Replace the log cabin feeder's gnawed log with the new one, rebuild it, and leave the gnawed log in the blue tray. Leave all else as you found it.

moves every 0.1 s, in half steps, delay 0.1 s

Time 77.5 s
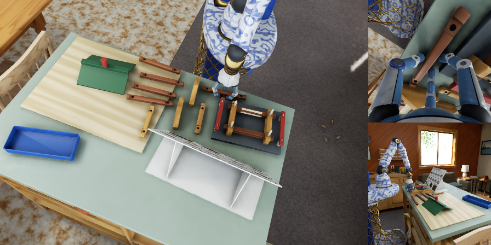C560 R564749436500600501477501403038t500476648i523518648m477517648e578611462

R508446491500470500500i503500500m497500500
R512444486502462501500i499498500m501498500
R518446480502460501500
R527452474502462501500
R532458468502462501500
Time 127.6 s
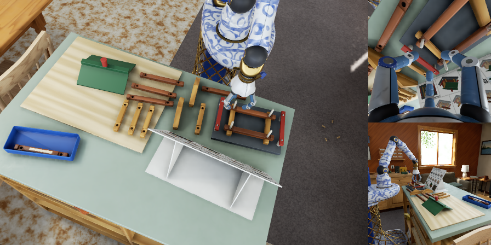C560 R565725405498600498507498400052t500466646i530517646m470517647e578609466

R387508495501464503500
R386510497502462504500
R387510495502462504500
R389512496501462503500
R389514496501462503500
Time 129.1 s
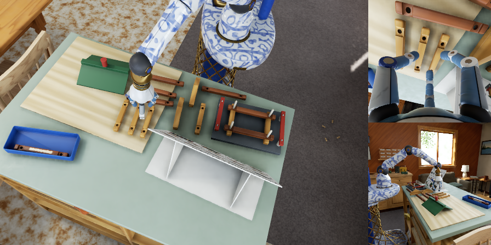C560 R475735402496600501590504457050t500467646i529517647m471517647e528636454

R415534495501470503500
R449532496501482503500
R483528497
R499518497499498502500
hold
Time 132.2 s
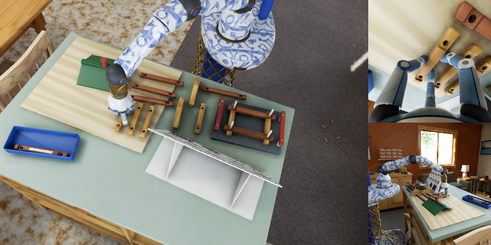C560 R457748402495600501597505477031t500488649i523518647m477517647e516656453

R502482501
R509464501
R541454501
R574452499e549416503
R596456498501500498500
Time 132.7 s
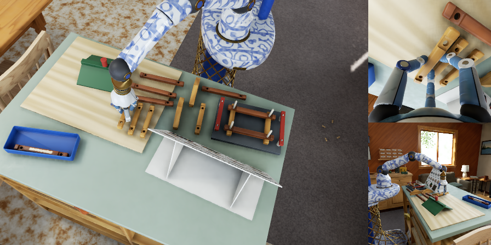C560 R463741402495600501597505477031t500488648i523518647m477517647e519649454

R603462497
R604470500500500496500
R607472499
R607474499
R608476497500500496500
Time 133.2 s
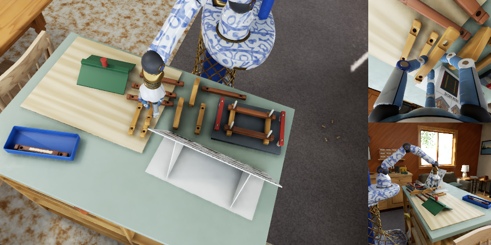C560 R490731402496600500597504477031t500488648i523518647m477517647e535629456

R608478497
R608482497
R608484497502500497500
R608484500
R608484500500500496500
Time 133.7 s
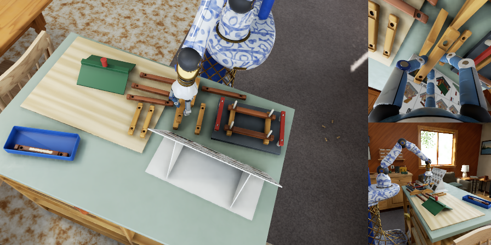C560 R519725401498600500597502477031t500488648i523518647m477517647e549617460

R609486498
R608488497500498496500
R608492497
R607496499
R605500498
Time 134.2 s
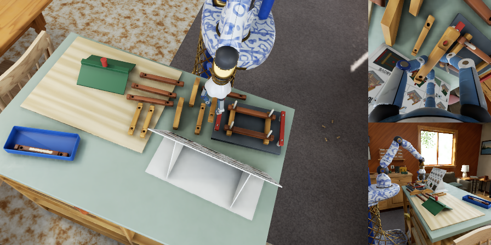C560 R548721400500600499597500477031t500488648i523518647m477517647e561611464

R595512499500500496500
R579524499
R545528498
R514524499
R500516500
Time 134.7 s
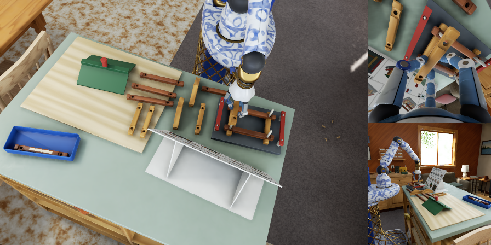C560 R568726400501600500597499477031t500488648i523518647m477517647e569611463

hold
hold
hold
R501508503
R501516503501500503500
R502520501
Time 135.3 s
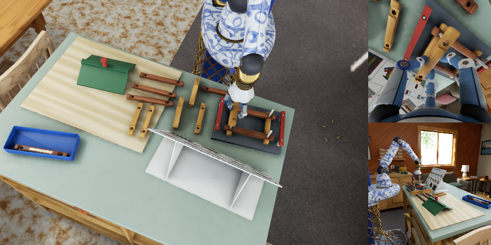C560 R567727400502600500597498477031t500488648i523518647m477517647e568612462

R500522500
R500534500
R501544498
R501544498
R500534500
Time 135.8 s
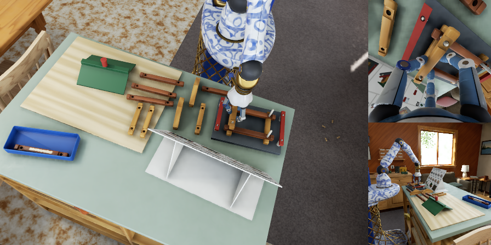C560 R568735400501600500597499477031t500488648i523518647m477517647e568615457

R501524503
R502516501
R501510498
R502504497
R503504495
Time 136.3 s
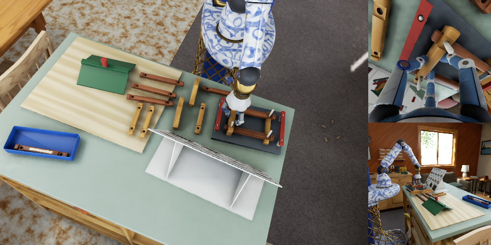C560 R568740400501600500597499477031t500488648i523518647m477517647e568617454

R503504495
R502506497
R501508498
hold
hold
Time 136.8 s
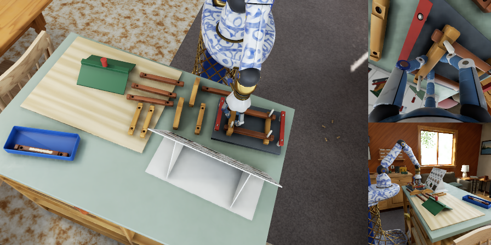C560 R568741400500600500597500477031t500488648i523518647m477517646e568618453

hold
Rt500502499i500498500m500498500
Rt500501500i499500500m501500500
Rt500499500i501500500m499500500
R501502498t500500499i502500500m498501500
R504502498t500499499i503501500m497501500
R504498498t500499499i503501500m497501500
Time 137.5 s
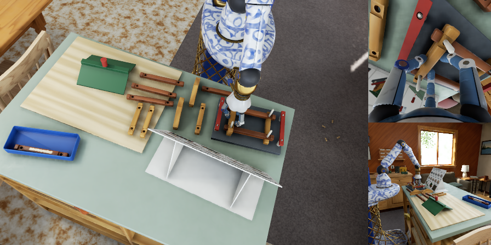C560 R568741399500600500597500477035t500484649i524519647m476518647e568618453

R505482499t500490498i508503500m492503500
R507464500t500483497i511503500m489504500
R502438501t500481497i508501500m492502500
R488418500t500491499i503499500m497500500
R459420499502500501500t500499501i499498500m501498500e498472547
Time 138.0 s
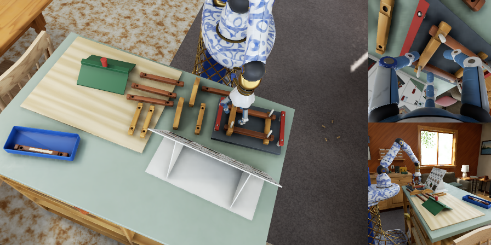C560 R569731399500600499597499478061t500465646i535521647m465522647e569614458

R431436500t500503501i497497500m502497500e489482535
R409460498502500501500i496497500m503497500
R394482499i496497500m504497500
R390498499501500503500i496498500m504497500
R393508498m503498500
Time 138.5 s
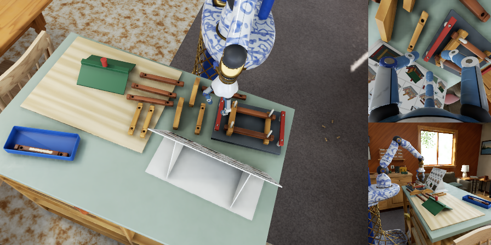C560 R547718399500600500597500477053t500467647i531517647m469518647e564610465

R393518498
R393522498501500503500
R394526499
R397528498500500504500
R397532498
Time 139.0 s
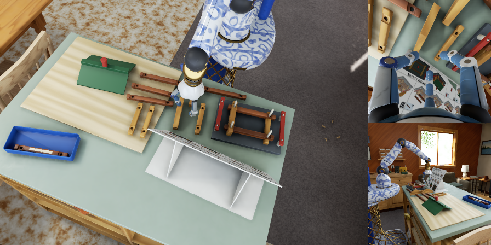C560 R519723399499600501597502478050t500467647i529517647m471516647e552616460

R397534498
R397538498498502503500
R397540498
R399542499
R402542499501500503500
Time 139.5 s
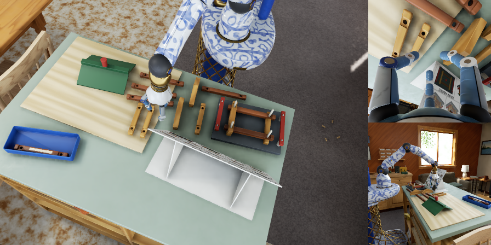C560 R491732399497600501597503477050t500467647i529517647m471516647e537628455

R411544498500500504500
R425544498
R454536499
R485528498
R499516497
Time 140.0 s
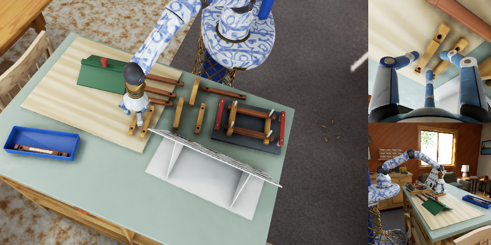C560 R472742399496600502597505477050t500467647i528517647m471516647e525643452

hold
hold
hold
R503514499
R503524502
R499526502
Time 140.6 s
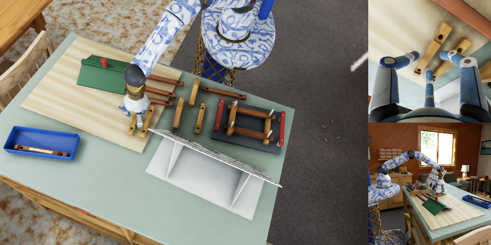C560 R473744399495600501597505477050t500467647i528517647m471516647e525645451

R495520501
R495512501
hold
R500502500
hold
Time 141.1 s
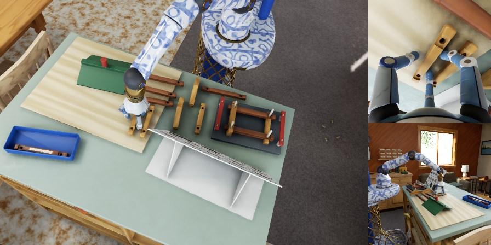C560 R472748399495600501597505477050t500467647i528517647m471516647e524647450

Rt500511500i494497500m506497500
Rt500508503
Rt500508503
Rt500511501
Rt500515498
Rt500515497
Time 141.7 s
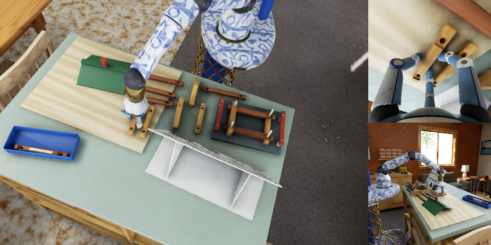C560 R472748399495600501597505477034t500478650i523514647m477514647e524647450

Rt500518494i500498499m500498500
Rt500520492i500495498m500495499
Rt500523488i501491497m501492498
Rt500524486i500486497m501487498
Rt500525484i498485497m502484497
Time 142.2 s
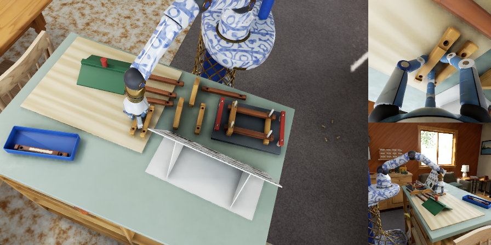C560 R472748399495600501597505477031t500488649i523519647m477518647e524647450

Rt500525484i495483497m505483496
hold
R500498500
R500482500
R503464502
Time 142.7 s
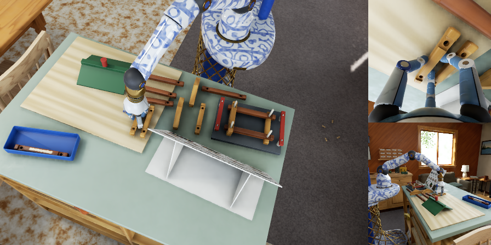C560 R472748399495600501597505477031t500489648i523519647m477518647e524647450

R527450518
R552446530
R580454525501500498500
R598468515
R607476506500500496500
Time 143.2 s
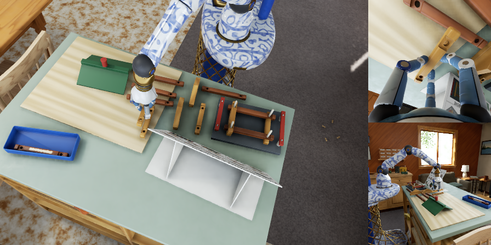C560 R482736403495600501597505477031t500489648i523519647m477518647e531632456

R609480503e563450511
R609482498
R611484495
R610486494502498497500
R608488493
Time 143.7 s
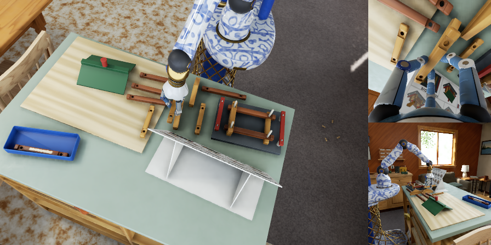C560 R511730403496600500597504477031t500489648i523519647m477518647e547619459

R609488491500500496500
R610488489
R608490488
R606492487
R609492487500498496500
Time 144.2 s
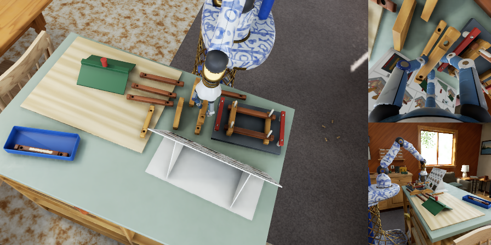C560 R540726400498600500597502477031t500489648i523519647m477518647e560613462

R608492488
R606492487
R607494486
R608496484499500497500
R607496486
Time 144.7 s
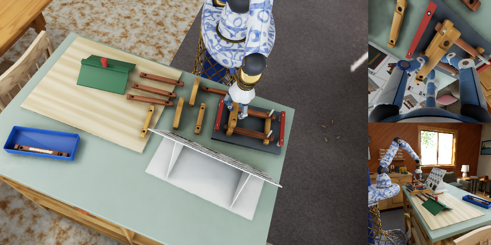C560 R569723396499600500598501478031t500489648i523519647m477518647e571612461

R607498486499498497500
R607502483499498497500
R600508483500500496500
R583514488
R550520494
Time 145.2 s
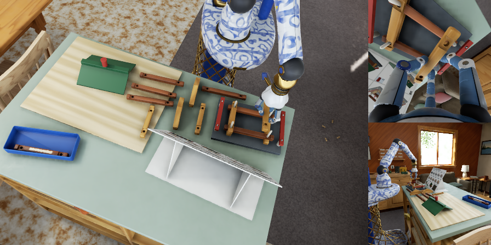C560 R598723392501600500598499479031t500489648i523519647m477518647e581615457

R517522498
R500514500
R498506499
hold
hold
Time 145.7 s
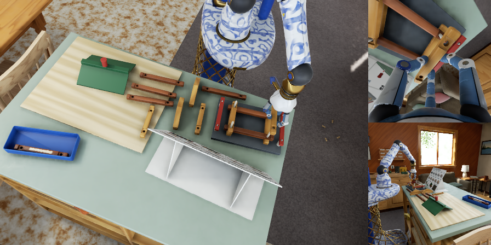C560 R604727391502600500598498478031t500489648i523519647m477518647e583617454

R497510501498502499500
R497516501
R498520499
R501522498
R501534498
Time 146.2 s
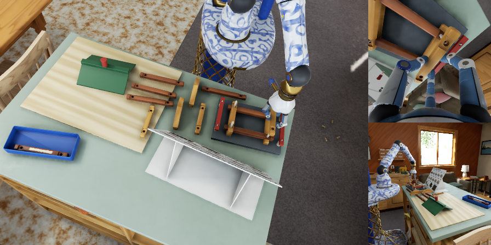C560 R604729391502600499597498478031t500489648i523519647m477518647e583618453

R500544500
R500544500
R500536500
R500524500
R500516500
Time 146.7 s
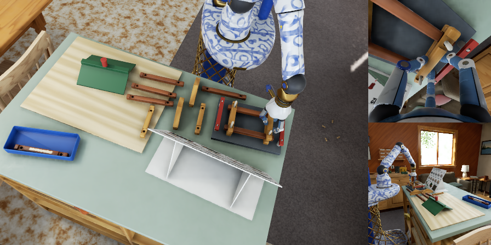C560 R604739391502600499597498478031t500489648i523519647m477518647e584622449

R501510498
hold
R502504497
R503504495
R503506495
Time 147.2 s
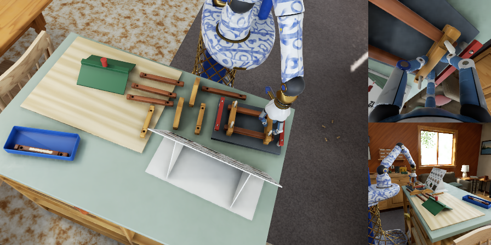C560 R604741390502600499597498478031t500489648i523519647m477518647e585623447

R502510497
hold
R499508497
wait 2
R500506500
R498504503
R495504504500500500500
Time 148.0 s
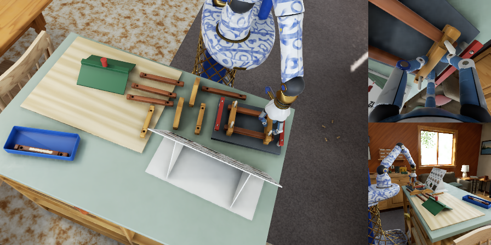C560 R604741391502600499597498478030t500489648i523519647m477518646e585623447

R494504506
R498504503
R501502498
R504502493
R506502490
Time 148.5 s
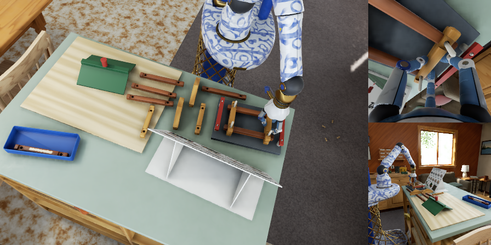C560 R604741391502600499597498478031t500489648i523519647m477518647e584622448

R504504493
R503506495
R502506497
R501506498
hold
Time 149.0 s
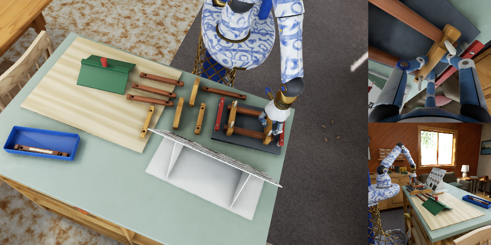C560 R604742390502600499597498478030t500488648i523519647m477518647e585623447

hold
Rt500519489i500496499m506492497
R502504497t500507497i500499500m501496499
Rt500499500i501500500m499500500
R505504496t500498500m498500500
Rt500498500i502500500m498500500
R505500499t500499499i502501500m497501500
R507484500t500495499i505502500m495502500
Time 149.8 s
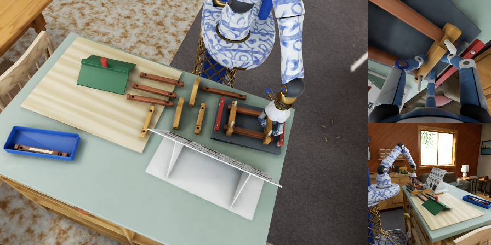C560 R604742390502600499597498478035t500485649i524520647m476519647e585624447

R507464500500502500500t500484498i510502500m490503500
R502446504500508500500t500480497m490502500
R495438509502514501500t500486498i505499499m494500500
R481448521503524499500t500496500m499498500
R468466532503534499500t500502501i498497500m502497500
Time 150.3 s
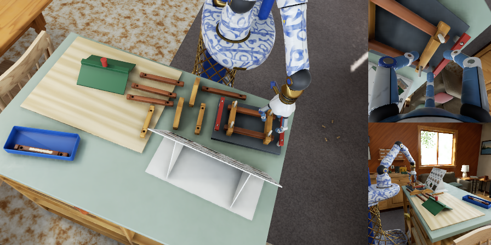C560 R605731391502600499596498472061t500465646i534521647m466521647e585618452

R461480540503538499500i497497500m503497500
R460486542503538499500i496497500m504497500
R457490542503536502500t500501500i496498500m504498500
R459494543503536502500
R460498542504538500500
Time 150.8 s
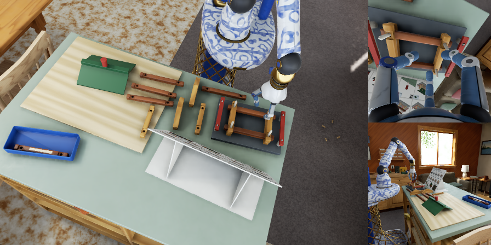C560 R595724401502600500582498442053t500467647i530517647m470517647e582611463

R460500542503536499500
R457502542502536501500
R458506545503538502500
R459508543504538500500
R457510542504536500500
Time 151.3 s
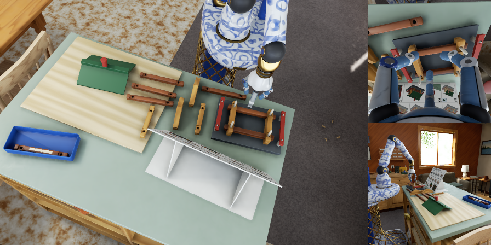C560 R584724413502600501557500418050t500467647i529517647m471517647e579606472

R457512542503536502500
R460516542503536502500
R461520540503538502500
R461524540502538501500
R464530539502536501500
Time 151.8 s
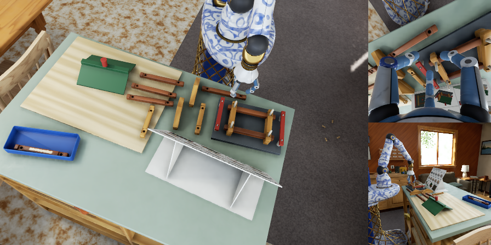C560 R573727424502600503525502403050t500467647i529517647m471517647e577604476

R466534536503536502500
R471542530503536502500
R476548525502536504500
R483550518501534503500
R490548510502530501500
